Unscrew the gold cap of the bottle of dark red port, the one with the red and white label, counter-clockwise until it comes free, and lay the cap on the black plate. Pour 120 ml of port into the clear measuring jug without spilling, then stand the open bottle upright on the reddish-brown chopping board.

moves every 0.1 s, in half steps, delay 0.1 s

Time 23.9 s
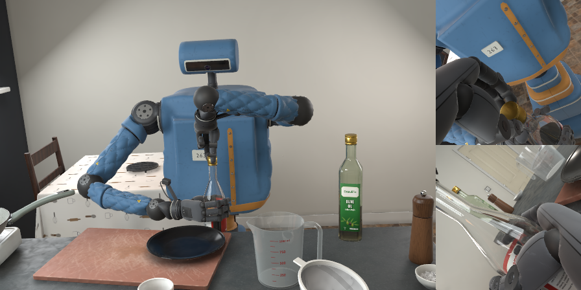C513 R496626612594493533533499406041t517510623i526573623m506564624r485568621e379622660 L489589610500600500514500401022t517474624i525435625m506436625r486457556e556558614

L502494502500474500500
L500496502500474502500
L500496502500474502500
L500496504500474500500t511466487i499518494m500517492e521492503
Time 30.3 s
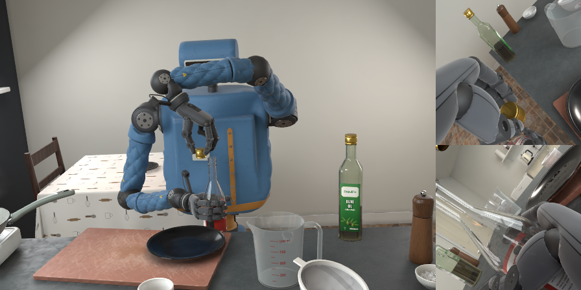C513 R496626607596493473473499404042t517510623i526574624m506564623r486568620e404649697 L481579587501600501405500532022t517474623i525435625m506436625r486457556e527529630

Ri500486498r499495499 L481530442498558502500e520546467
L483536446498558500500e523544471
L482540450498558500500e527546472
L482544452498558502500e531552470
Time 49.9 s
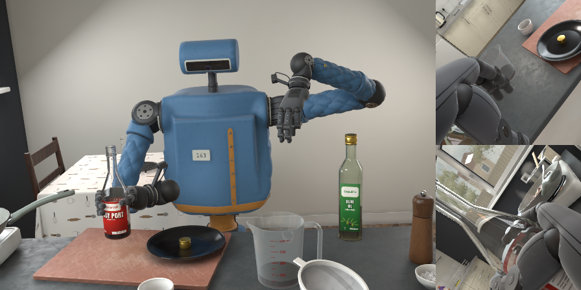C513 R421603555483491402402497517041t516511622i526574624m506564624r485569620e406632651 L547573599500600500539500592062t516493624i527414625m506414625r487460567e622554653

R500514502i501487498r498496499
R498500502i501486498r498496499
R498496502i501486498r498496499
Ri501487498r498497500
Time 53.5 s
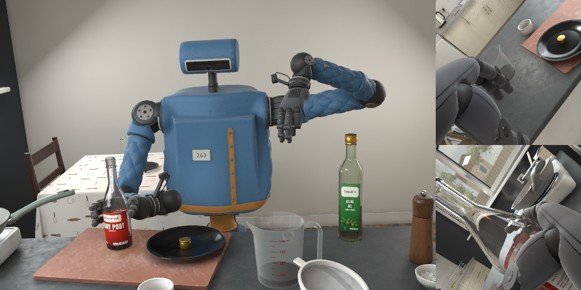C513 R422610555482491402402497518092t517489622i529602624m506592625r483598621e408635653 L547573599500600500539500592062t516493624i527414625m506414625r487460567e622554653

Ri501505498m500512499r499507500
Ri500496502
Ri499494503
hold
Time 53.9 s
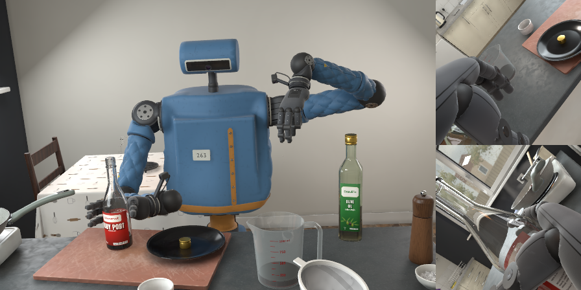C513 R422610555482491402402497519096t517486621i529610622m506607624r482607621e409635653 L547573599500600500539500592062t516493624i527414625m506414625r487460567e622554653

Rt500501500
R499498504i500497501
Rt500502501i500498501
R501498506
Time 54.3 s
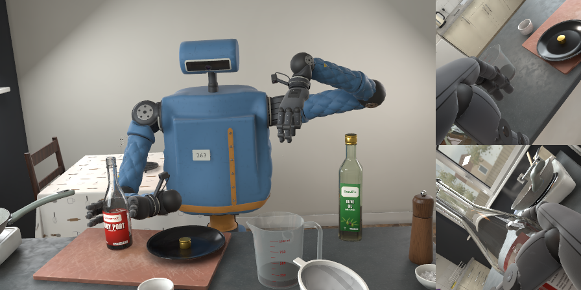C513 R422610555482491402402497519096t517486621i529606624m506607624r482607621e408635653 L547573599500600500539500592062t516493624i527414625m506414625r487460567e622554653

R501498512
R506496532
R509494553t500501500
R511488573e505530544
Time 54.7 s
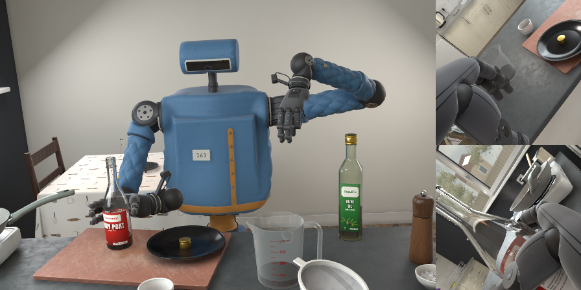C513 R423609559482491402402497518096t517487622i529605624m506607624r482607621e408636655 L547573599500600500539500592062t516493624i527414625m506414625r487460567e622554653

R512480583t500499500i500501500e508530549
R513470585e514530549
R512460579e519526542
R511456569
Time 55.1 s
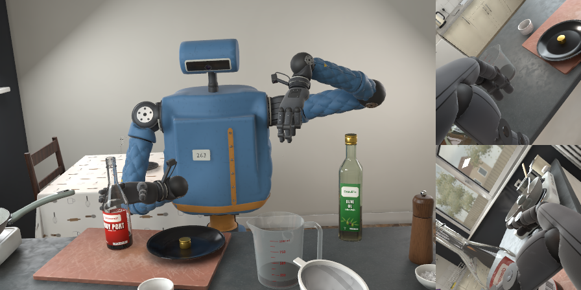C513 R426605577482492402402497518096t517487622i529605624m506607624r482607621e409642665 L547573599500600500539500592062t516493624i527414625m506414625r487460567e622554653

R509458559e521514522
R508464547e529514523
R504472536e522510515
R500484520
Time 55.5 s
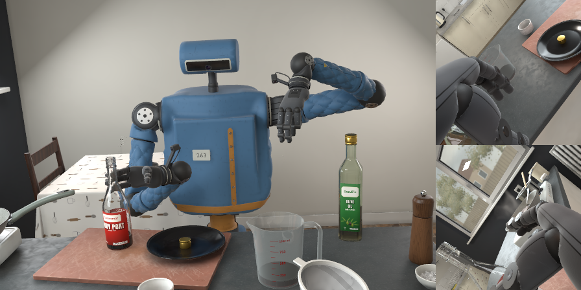C513 R428597588482492402402497518096t517487622i529605624m506607624r482607621e414646672 L547573599500600500539500592062t516493624i527414625m506414625r487460567e622554653

hold
hold
hold
hold
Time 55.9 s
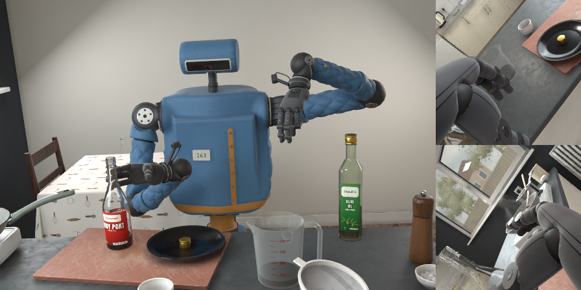C513 R428596590482491402402497519096t517487622i529605624m506607624r482607621e415647672 L547573599500600500539500592062t516493624i527414625m506414625r487460567e622554653

hold
hold
hold
hold
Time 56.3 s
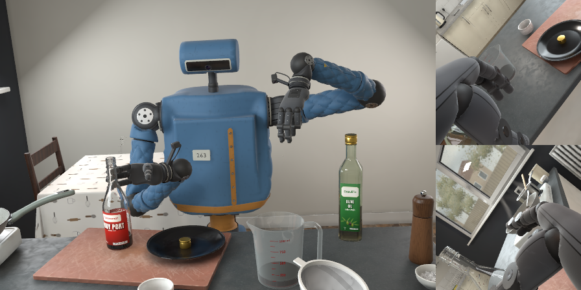C513 R428595590482491402402497519096t517487622i529605624m506607624r482607621e415647672 L547573599500600500539500592062t516493624i527414625m506414625r487460567e622554653

hold
hold
hold
hold
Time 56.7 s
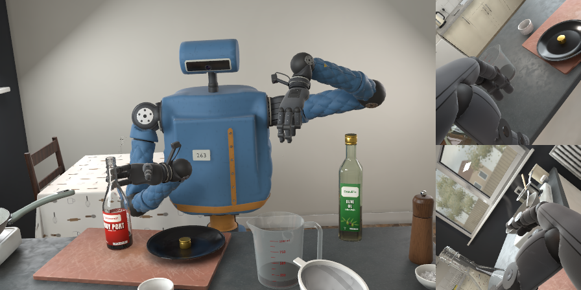C513 R428595590482491402402497519096t517487622i529605624m506607624r482607621e415647672 L547573599500600500539500592062t516493624i527414625m506414625r487460567e622554653

hold
hold
hold
hold
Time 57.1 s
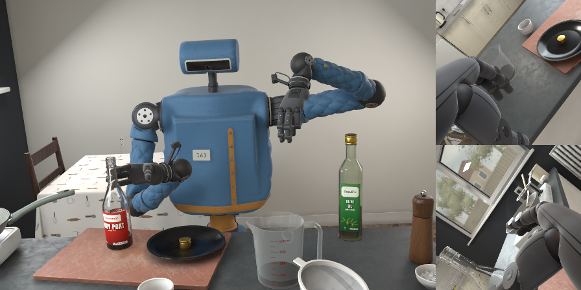C513 R428595590482491402402497519096t517487622i529605624m506607624r482607621e415647672 L547573599500600500539500592062t516493624i527414625m506414625r487460567e622554653

hold
hold
hold
hold
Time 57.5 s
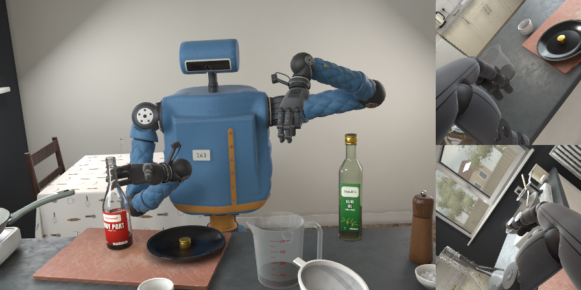C513 R428595590482491402402497519096t517487622i529605624m506607624r482607621e415647672 L547573599500600500539500592062t516493624i527414625m506414625r487460567e622554653

hold
hold
hold
hold
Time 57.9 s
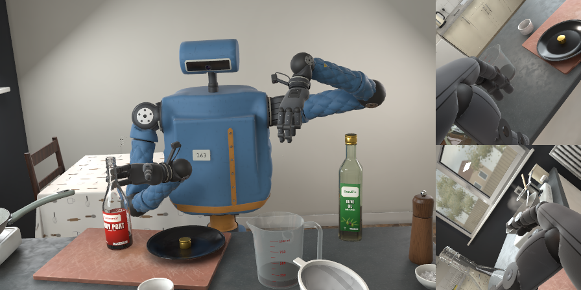C513 R428596590482491402402497519096t517487622i529605624m506607624r482607621e415647672 L547573599500600500539500592062t516493624i527414625m506414625r487460567e622554653

hold
hold
hold
hold
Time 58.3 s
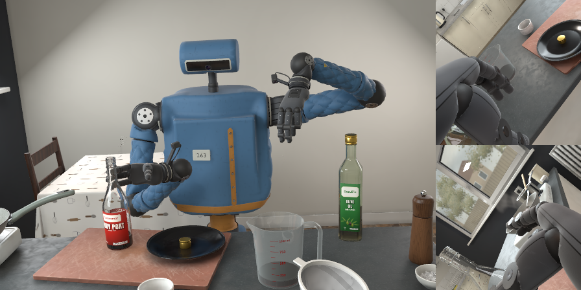C513 R428596590482491402402497519096t517487622i529605624m506607624r482607621e415647672 L547573599500600500539500592062t516493624i527414625m506414625r487460567e622554653

hold
hold
hold
hold
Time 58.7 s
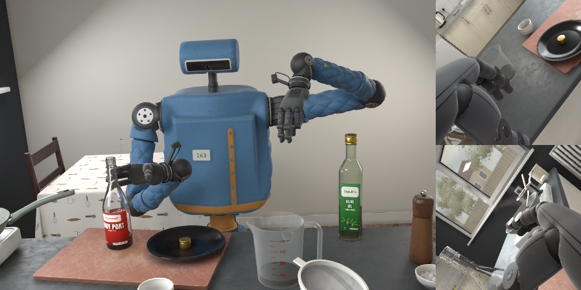C513 R428595590482491402402497519096t517487622i529605624m506607624r482607621e415647672 L547573599500600500539500592062t516493624i527414625m506414625r487460567e622554653

hold
hold
hold
hold
